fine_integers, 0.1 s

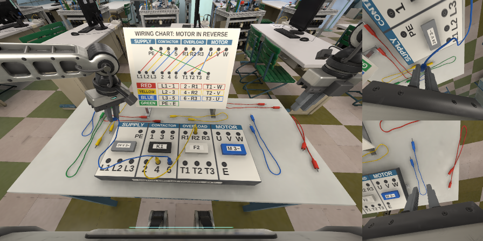R 411 -398 216, 0 0 -100, 1 -100 0, 21. L 413 251 161, -6 28 -96, -76 60 23, 12. Base. Head 0 50. Camera 117 0 495, 64 0 -77, 0 -100 0
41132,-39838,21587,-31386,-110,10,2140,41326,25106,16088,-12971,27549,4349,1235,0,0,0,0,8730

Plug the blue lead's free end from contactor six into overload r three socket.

41142,-39827,21594,-31377,-112,4,2140,41457,19175,15951,-12965,29263,3565,345,-5,-1,0,-26,8719
